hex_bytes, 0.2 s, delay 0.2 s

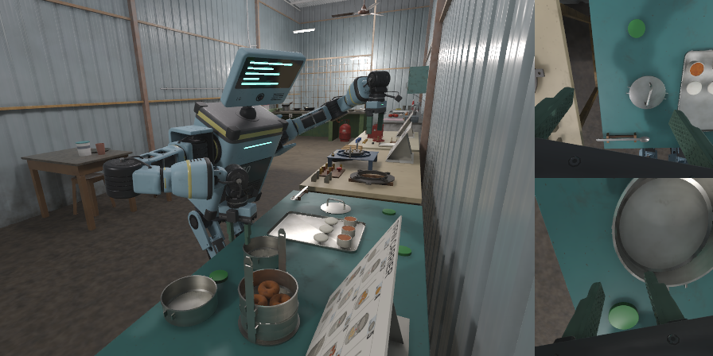R -103 450 851, 0 100 1, 93 0 -37, 47. L 466 169 1294, 0 100 1, -65 0 -76, 110. Base. Camera 534, -1 28 96, 100 3 0

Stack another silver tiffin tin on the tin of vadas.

88B7FD8E8800800800BD9800800800800800800000800800800
